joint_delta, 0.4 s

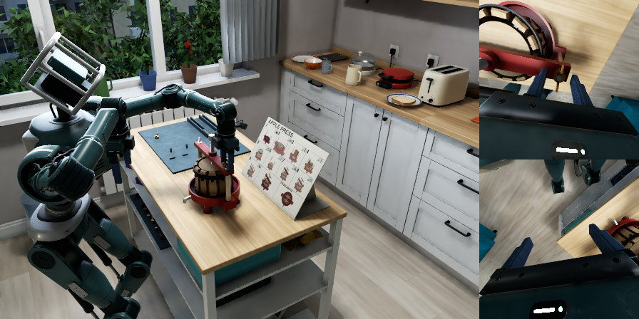R joints 127 48 -82 131 -47 99 -92, 248 -151 360, -1 0 -100, -1 100 0, 110. L joints 103 16 -98 64 -77 92 77, 564 88 243, 0 0 -100, 50 -87 0, 46. Torso joints 379. Base. Camera 631 -1225 1000, -1 87 -49, 100 1 -1

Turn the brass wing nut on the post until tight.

L506485504471504511493500 B500500500
